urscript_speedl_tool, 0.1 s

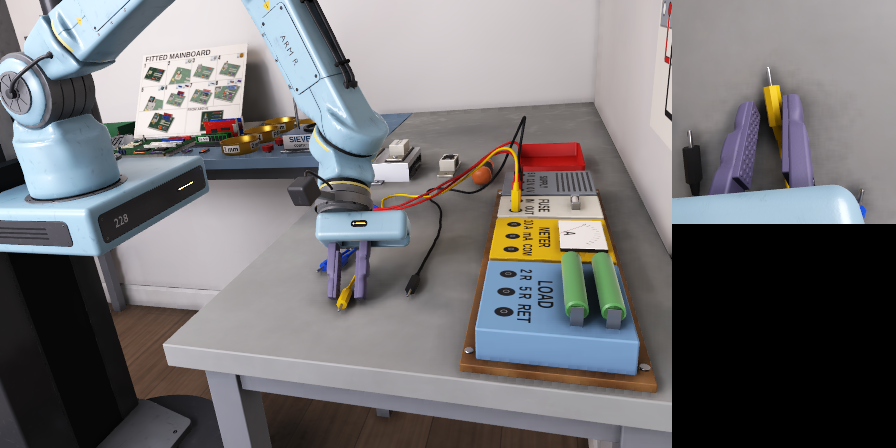R -30 282 539, -15 76 -63, -97 1 24, 19. Base. Camera 296, -4 35 93, 99 12 0

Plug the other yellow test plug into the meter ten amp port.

speedl(in_tool([-0.006, -0.003, 0.000, -0.11, -0.04, 0.02]), a=5)
rq_move(254)
set_base([0.000, 0.000, 0.00])
